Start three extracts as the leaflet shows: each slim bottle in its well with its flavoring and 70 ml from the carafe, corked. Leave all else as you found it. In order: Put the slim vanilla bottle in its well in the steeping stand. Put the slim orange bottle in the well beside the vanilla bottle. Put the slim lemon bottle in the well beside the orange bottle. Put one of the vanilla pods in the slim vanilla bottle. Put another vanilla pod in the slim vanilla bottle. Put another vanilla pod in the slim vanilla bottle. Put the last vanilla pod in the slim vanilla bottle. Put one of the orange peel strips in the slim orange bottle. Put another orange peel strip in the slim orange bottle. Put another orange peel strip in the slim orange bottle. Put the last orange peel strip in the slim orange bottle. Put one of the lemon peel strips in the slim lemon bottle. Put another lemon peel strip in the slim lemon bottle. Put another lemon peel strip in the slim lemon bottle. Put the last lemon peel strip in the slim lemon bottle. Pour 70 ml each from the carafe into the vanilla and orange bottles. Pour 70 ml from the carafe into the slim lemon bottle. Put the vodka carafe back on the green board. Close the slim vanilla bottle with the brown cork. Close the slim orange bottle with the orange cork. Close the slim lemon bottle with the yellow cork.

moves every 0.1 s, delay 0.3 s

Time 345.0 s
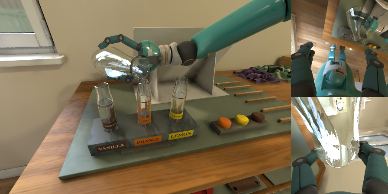C531 R476524330402505484493400506070t500453645i512539646m488541647e587479309 L468464299500600500589500546126t500575645i512426647m488426647e424431244 E473531

hold
hold
hold
hold
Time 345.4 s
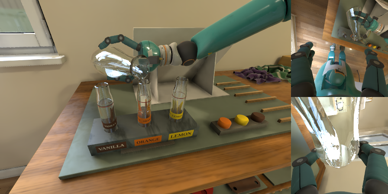C531 R476524330402505484493400506070t500453645i512539646m488541647e587479309 L468464299500600500589500546126t500575645i512426647m488426647e424431244 E473531

hold
hold
hold
hold
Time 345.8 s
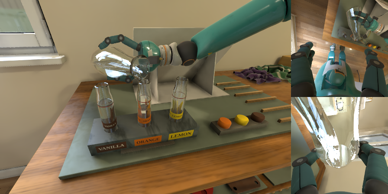C531 R476524330402505484493400506070t500453645i512539646m488541647e587479309 L468464299500600500589500546126t500575645i512426647m488426647e424431244 E473531

hold
hold
hold
hold
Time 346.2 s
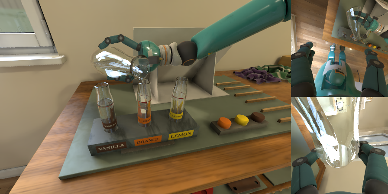C531 R476524330402505484493400506070t500453645i512539646m488541647e587479309 L468464299500600500589500546126t500575645i512426647m488426647e424431244 E473531

hold
hold
hold
hold
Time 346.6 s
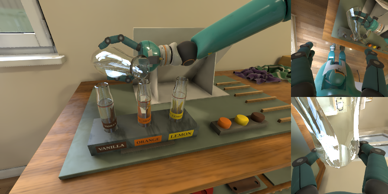C531 R476524330402505484493400506070t500453645i512539646m488541647e587479309 L468464299500600500589500546126t500575645i512426647m488426647e424431244 E473531

hold
hold
hold
hold
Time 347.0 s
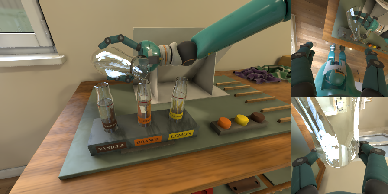C531 R476524330402505484493400506070t500453645i512539646m488541647e587479309 L468464299500600500589500546126t500575645i512426647m488426647e424431244 E473531

hold
hold
hold
hold
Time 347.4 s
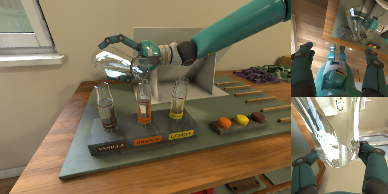C531 R476524330402505484493400506070t500453645i512539646m488541647e587479309 L468464299500600500589500546126t500575645i512426647m488426647e424431244 E473531

hold
hold
hold
hold
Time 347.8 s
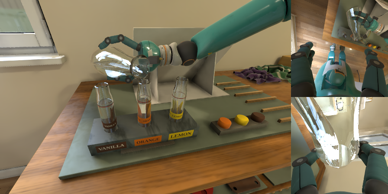C531 R476524330402505484493400506070t500453645i512539646m488541647e587479309 L468464299500600500589500546126t500575645i512426647m488426647e424431244 E473531

hold
hold
hold
hold
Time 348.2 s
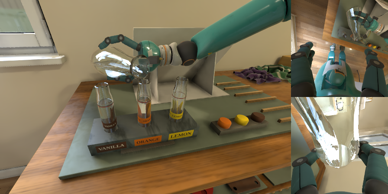C531 R476524330402505484493400506070t500453645i512539646m488541647e587479309 L468464299500600500589500546126t500575645i512426647m488426647e424431244 E473531

hold
R500504500497500497500
R500508501493500494500
R499510500492500492500
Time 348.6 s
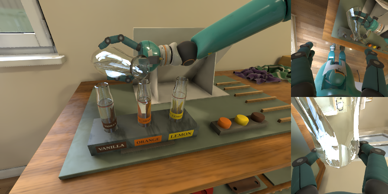C531 R476524330402505484493400506070t500453645i512539646m488541647e587479309 L468464299500600500589500546126t500575645i512426647m488426647e424431244 E473531

R500510500492500492500
R500507499493500492500
R500503499494500494500
R500500500497500497500
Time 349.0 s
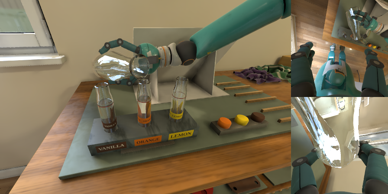C531 R476529331403515482482403518070t500453645i512539646m488541647e585477310 L468464299500600500589500546126t500575645i512426647m488426647e424431244 E473531

hold
R500500500500500499500
hold
hold
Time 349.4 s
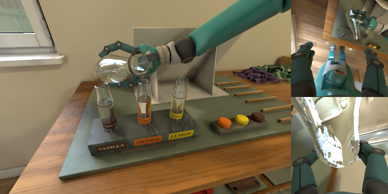C531 R476529331403518482478405522070t500453645i512539646m488541647e584475310 L468464299500600500589500546126t500575645i512426647m488426647e424431244 E473531

hold
hold
hold
hold
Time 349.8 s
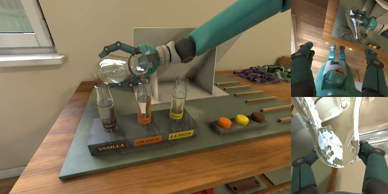C531 R476529331403519482478405522070t500453645i512539646m488541647e583474310 L468464299500600500589500546126t500575645i512426647m488426647e424431244 E473531

hold
hold
hold
hold
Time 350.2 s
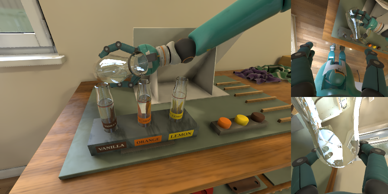C531 R476529331403519482478405522070t500453645i512539646m488541647e583474310 L468464299500600500589500546126t500575645i512426647m488426647e424431244 E473531

R503496499
R507494499
R516492500500499501500
R524493501
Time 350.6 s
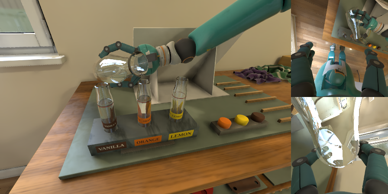C531 R477529330403518482478405522070t500453645i512539646m488541647e584474310 L468464299500600500589500546126t500575645i512426647m488426647e424431244 E473531

R531495503501499501500
R535497506501499501500
R534500508501499501500
R529502508501500501500
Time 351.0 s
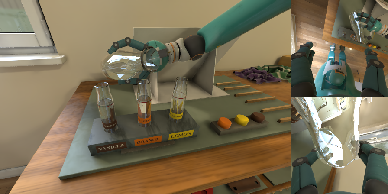C531 R486526331403517481479405521070t500453645i512539646m488541647e591471308 L468464299500600500589500546126t500575645i512426647m488426647e424431244 E473531

R520502506
R512501504
R505500502
hold
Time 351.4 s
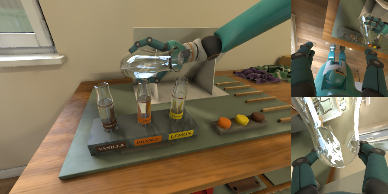C531 R498527334403516481480404520070t500453645i512539646m488541647e597471306 L468464299500600500589500546126t500575645i512426647m488426647e424431244 E473531

R500499500
hold
hold
hold
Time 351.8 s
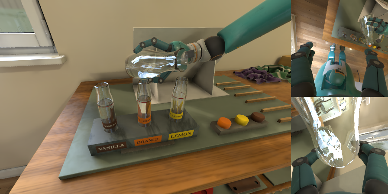C531 R500527335403516481480404520070t500453645i512539646m488541647e597471305 L468464299500600500589500546126t500575645i512426647m488426647e424431244 E473531

hold
hold
hold
hold
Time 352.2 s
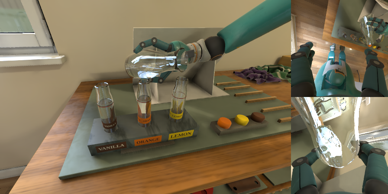C531 R500527335403516481480404520070t500453645i512539646m488541647e597471305 L468464299500600500589500546126t500575645i512426647m488426647e424431244 E473531

hold
hold
hold
hold
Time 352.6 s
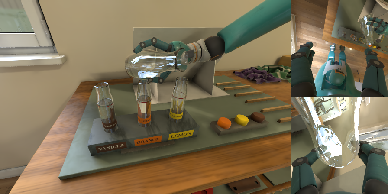C531 R499527335403516481480404520070t500453645i512539646m488541647e597471305 L468464299500600500589500546126t500575645i512426647m488426647e424431244 E473531

hold
hold
hold
R496501499502500502500
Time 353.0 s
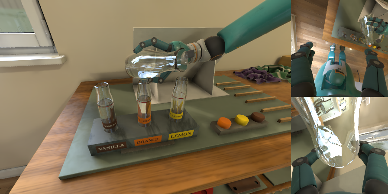C531 R499527335403516481480404520070t500453645i512539646m488541647e597471305 L468464299500600500589500546126t500575645i512426647m488426647e424431244 E473531

R493501499504500504500
R495499499505500505500
R499495500505500505500
R501496499504500504500
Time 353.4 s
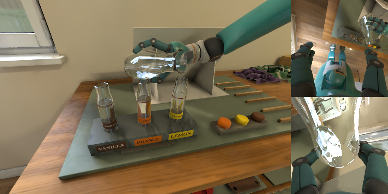C531 R498528334403514481483403517070t500453645i512539646m488541647e597472306 L468464299500600500589500546126t500575645i512426647m488426647e424431244 E473531

R501496500503500503500
R501497499e499498501
R500498499501500501500
hold
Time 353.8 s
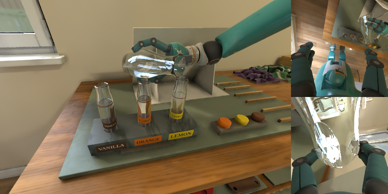C531 R498526334402508482490401510070t500453645i512539646m488541647e598474305 L468464299500600500589500546126t500575645i512426647m488426647e424431244 E473531

R500499500
hold
hold
hold
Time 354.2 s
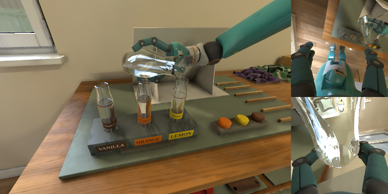C531 R498526334402508482490401509070t500453645i512539646m488541647e597474305 L468464299500600500589500546126t500575645i512426647m488426647e424431244 E473531

hold
hold
hold
hold
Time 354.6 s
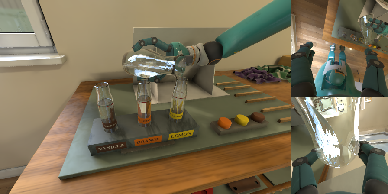C531 R498526334402508482490401509070t500453645i512539646m488541647e597474305 L468464299500600500589500546126t500575645i512426647m488426647e424431244 E473531

hold
hold
R500496500501500501500
R500494499503500503500
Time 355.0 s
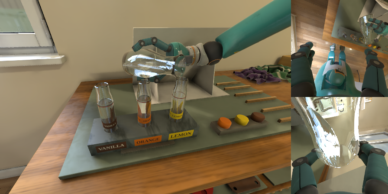C531 R498526334402508482490401509070t500453645i512539646m488541647e597474305 L468464299500600500589500546126t500575645i512426647m488426647e424431244 E473531

R501494499503500503500
R501496499502500503500
R500496500502500502500
R500497500502500501500
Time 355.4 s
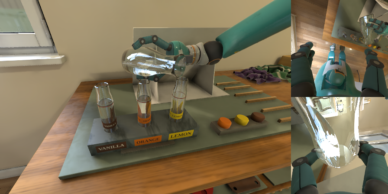C531 R498524334402505482494400506070t500453645i512539646m488541647e598474305 L468464299500600500589500546126t500575645i512426647m488426647e424431244 E473531

R500497500501500501500
R500498499
hold
R500498500501500500500
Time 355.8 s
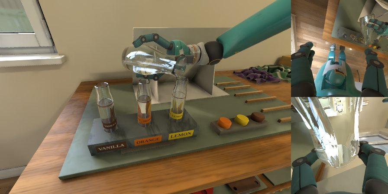C531 R498523334402503482496400504070t500453645i512539646m488541647e598475305 L468464299500600500589500546126t500575645i512426647m488426647e424431244 E473531

hold
hold
hold
R500499499500500501500
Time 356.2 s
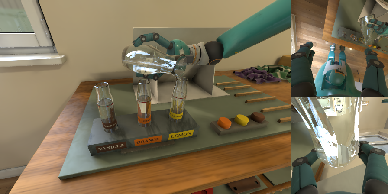C531 R498522334402503482497400503070t500453645i512539646m488541647e598475305 L468464299500600500589500546126t500575645i512426647m488426647e424431244 E473531

hold
hold
R501499500
hold
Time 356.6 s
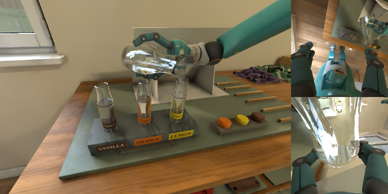C531 R498522334402502482498400503070t500453645i512539646m488541647e599475305 L468464299500600500589500546126t500575645i512426647m488426647e424431244 E473531

R500499500
hold
R500498500
R500498500501500500500
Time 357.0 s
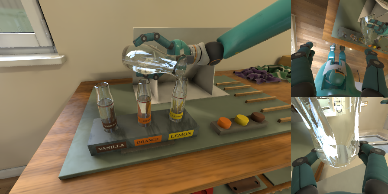C531 R498522334402502482498400503070t500453645i512539646m488541647e599475305 L468464299500600500589500546126t500575645i512426647m488426647e424431244 E473531

hold
R500499499
R500499499500500501500
hold
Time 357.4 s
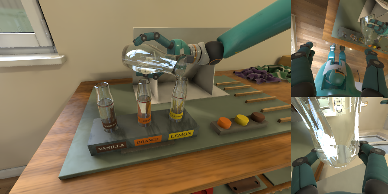C531 R498522334402502482498400502070t500453645i512539646m488541647e599475305 L468464299500600500589500546126t500575645i512426647m488426647e424431244 E473531

R500499500
hold
hold
hold
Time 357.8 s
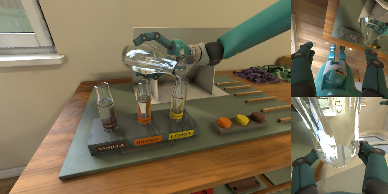C531 R498522334402501482499400501070t500453645i512539646m488541647e599475305 L468464299500600500589500546126t500575645i512426647m488426647e424431244 E473531

hold
R500498500501500500500
hold
hold
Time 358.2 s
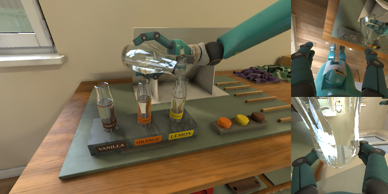C531 R498522334402501482499400501070t500453645i512539646m488541647e599475305 L468464299500600500589500546126t500575645i512426647m488426647e424431244 E473531

R500499499
R500499499500500501500
hold
R500499500
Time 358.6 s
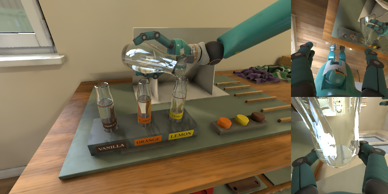C531 R498521334402501482499400501070t500453645i512539646m488541647e599475304 L468464299500600500589500546126t500575645i512426647m488426647e424431244 E473531

hold
hold
hold
R500499500501500500500
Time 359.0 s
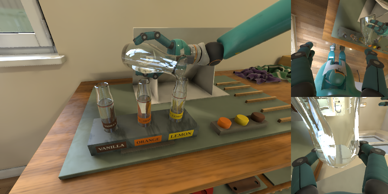C531 R498521333402500482500400500070t500453645i512539646m488541647e599475304 L468464299500600500589500546126t500575645i512426647m488426647e424431244 E473531

hold
hold
R500499499
hold
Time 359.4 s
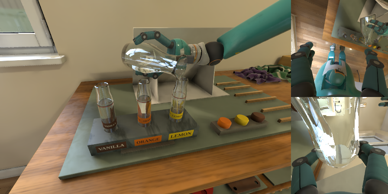C531 R498521334402500482500400499070t500453645i512539646m488541647e599475304 L468464299500600500589500546126t500575645i512426647m488426647e424431244 E473531

hold
hold
hold
hold
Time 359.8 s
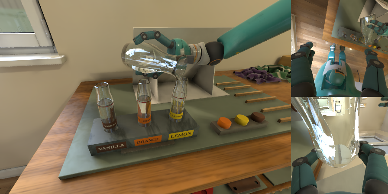C531 R498521333402500482500400499070t500453645i512539646m488541647e599475304 L468464299500600500589500546126t500575645i512426647m488426647e424431244 E473531

hold
hold
hold
hold
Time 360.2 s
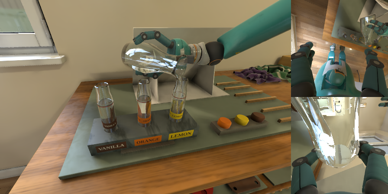C531 R498521333402500482500400499070t500453645i512539646m488541647e599475304 L468464299500600500589500546126t500575645i512426647m488426647e424431244 E473531

hold
hold
hold
hold
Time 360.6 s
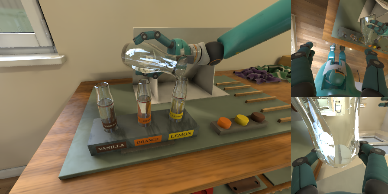C531 R498521333402500482500400499070t500453645i512539646m488541647e599475304 L468464299500600500589500546126t500575645i512426647m488426647e424431244 E473531

hold
hold
hold
hold
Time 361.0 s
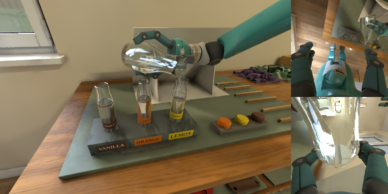C531 R498521333402500482500400499070t500453645i512539646m488541647e599475304 L468464299500600500589500546126t500575645i512426647m488426647e424431244 E473531

hold
hold
hold
hold
